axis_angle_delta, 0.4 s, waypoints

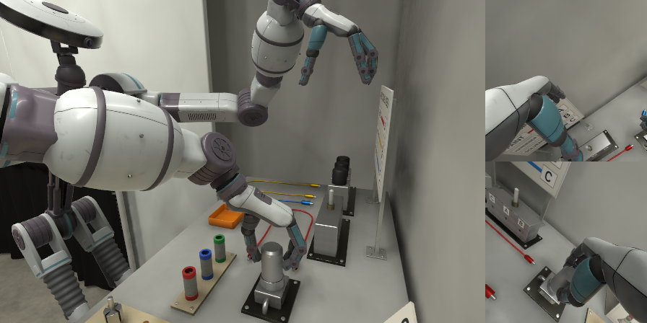R 747 -28 972, -1 1 -100, 96 29 -1, 45, tips 23 28 153, 30 94 154, 6 92 154. L 819 203 1334, 0 0 -100, -100 0 0, 119, tips 22 14 152, 30 -130 154, 6 -130 154. Base. Camera 940 -489 1334, -46 84 -29, 88 47 -4

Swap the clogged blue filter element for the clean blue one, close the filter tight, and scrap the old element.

right position: 0.2 0.1 -0.1; rotation: -0.01 0.00 -1.00 49.4; gripper: 4.2; thumb: 0.1 0.1 0.0; index: 0.0 -0.2 0.0; middle: 0.0 0.0 0.0
left position: 0.0 0.1 -0.1
base: 0.0 0.0 0.0
